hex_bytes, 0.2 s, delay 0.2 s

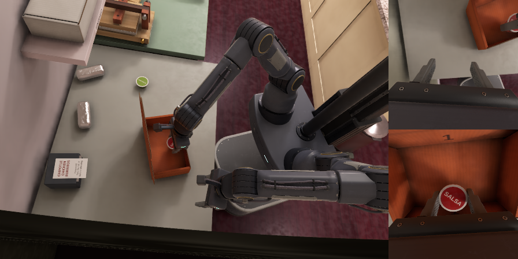R 71 980 381, -13 99 -3, -23 0 97, 52. L 162 875 177, -34 94 8, 21 0 98, 70. Base. Camera 1027, 14 90 41, 99 -15 0

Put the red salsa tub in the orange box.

7F980282F7FE7FA80D6308008008008008008005C7800800800
